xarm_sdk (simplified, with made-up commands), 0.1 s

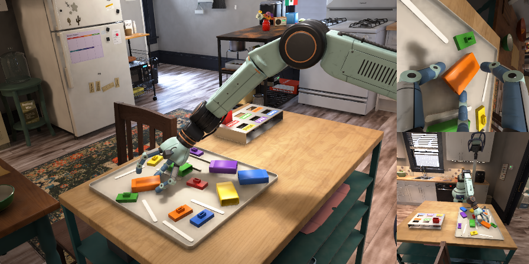R 704 286 35, 43 56 -71, 90 -24 36, 76, tips 0 -46 147, 40 23 147, -40 23 147. Base. Camera -38 828 574, 64 -65 -40, -73 -68 -6
arm.set_servo_cartesian([703.9, 286.4, 35.5, 153.2, -37.5, 91.9])
arm.set_gripper_position(453)
arm.move_thumb(0.0, -45.8, 146.9)
arm.move_index(39.8, 22.9, 146.6)
arm.move_middle(-39.6, 23.2, 146.8)
base.move(0.0, 0.0, 0.0)

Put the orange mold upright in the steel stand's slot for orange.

arm.set_servo_cartesian([704.0, 286.5, 36.1, 153.1, -37.5, 91.9])
arm.set_gripper_position(414)
arm.move_thumb(0.0, -39.9, 146.9)
arm.move_index(34.7, 19.9, 146.6)
arm.move_middle(-34.6, 20.2, 146.8)
base.move(-0.1, 0.1, 0.0)
